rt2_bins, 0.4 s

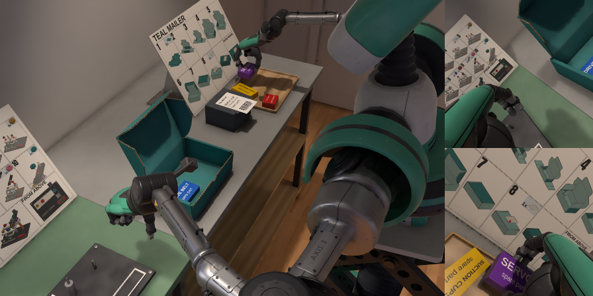R 596 -511 816, 0 -1 -100, 100 -1 0, 43, tips 16 17 124, 24 75 126, 7 74 125, -10 40 60, -21 39 54. L 475 315 885, -1 -1 -100, -97 26 0, 56, tips 15 -12 125, 23 -83 125, 6 -82 125, -9 -40 65, -22 -39 59. Base. Camera 12 793 1635, 36 -68 -64, -89 -46 -1

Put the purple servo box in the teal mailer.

0 110 178 169 128 128 128 181 128 128 128 128 128 128 128 128 128 128 129 127 128 129 127 128 128 128 128 128 128 106 128 128 128 128 128 128 128 128 128 128 128 128 128 128 128 128 128 128
